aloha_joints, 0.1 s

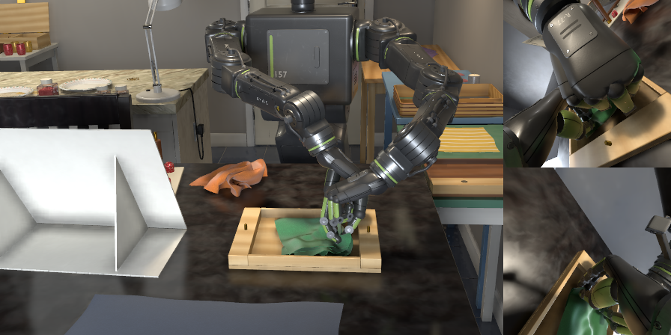R joints 86 -17 -96 33 106 -56 -60, 572 181 947, 30 -12 -95, -14 98 -16, 0, tips 15 36 124, 26 49 125, 7 51 126, -10 42 57, -22 42 52. L joints 77 28 -77 40 122 -65 -86, 656 191 945, 20 -13 -97, -14 98 -16, 0, tips 16 -39 124, 22 -53 126, 6 -50 124, -10 -42 57, -22 -41 52. Torso joints 449. Base. Camera 1702 335 1482, -90 -27 -35, -27 96 -4
[1.350, 0.494, -1.341, 0.693, 2.121, -1.140, -1.494, 0.00, 0.016, -0.039, 0.124, 0.022, -0.053, 0.126, 0.006, -0.050, 0.124, -0.010, -0.042, 0.057, -0.022, -0.041, 0.052, 1.499, -0.294, -1.668, 0.577, 1.843, -0.975, -1.044, 0.00, 0.015, 0.036, 0.124, 0.026, 0.049, 0.125, 0.007, 0.051, 0.126, -0.010, 0.042, 0.057, -0.022, 0.042, 0.052, 0.449, 0.000, 0.000, 0.000]

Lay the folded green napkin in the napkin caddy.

[1.357, 0.487, -1.345, 0.678, 2.115, -1.149, -1.494, 0.22, 0.015, -0.026, 0.124, 0.023, -0.068, 0.125, 0.006, -0.067, 0.125, -0.010, -0.041, 0.063, -0.022, -0.039, 0.057, 1.499, -0.288, -1.661, 0.587, 1.847, -0.972, -1.042, 0.21, 0.015, 0.026, 0.124, 0.024, 0.063, 0.125, 0.006, 0.067, 0.126, -0.010, 0.040, 0.062, -0.021, 0.039, 0.056, 0.449, 0.000, 0.000, 0.000]
